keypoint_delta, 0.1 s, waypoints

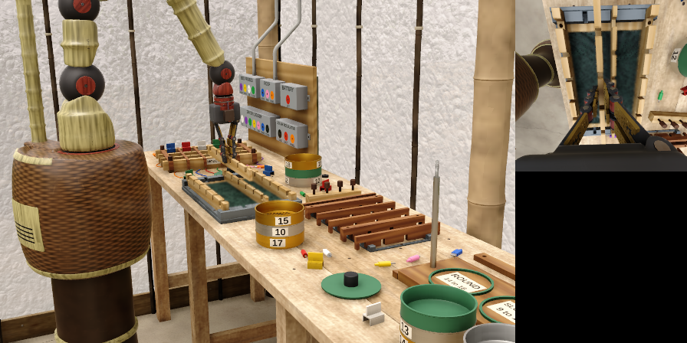R -112 462 2022, 2 100 2, 92 -3 38, 9. Base. Camera 605, -1 25 97, 100 3 0

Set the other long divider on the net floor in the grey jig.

R488555458502498498486500492 B500500500
